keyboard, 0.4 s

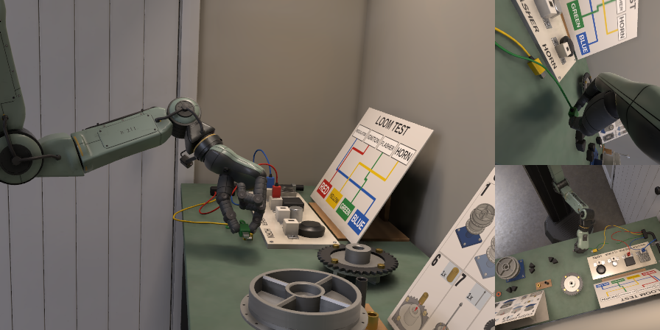R 13 362 1142, 9 81 -58, 99 -1 15, 5, tips 19 38 148, 21 72 150, 8 53 81, -13 49 72. Base. Camera 431, 1 20 98, 100 -5 0

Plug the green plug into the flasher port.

> d1 r30 w42 i16 j2 x5 middle 0 1 -2 ring 0 1 -2
